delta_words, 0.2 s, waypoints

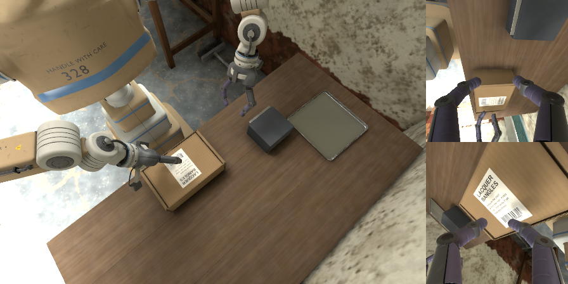R -147 631 186, 50 85 16, -86 47 21, 33, tips 0 -24 146, 0 26 148. L 48 595 349, -15 92 -37, 74 -15 -66, 50, tips 0 34 146, 0 -33 147. Base. Camera 1585, -3 93 36, 100 3 0

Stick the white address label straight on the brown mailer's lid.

R left 36 up 18 near 29 tipaway 2 cw 5 tipleft 2 close 2t500499500i500498499 L right 0 open 1t500500500i500500500 B500500500
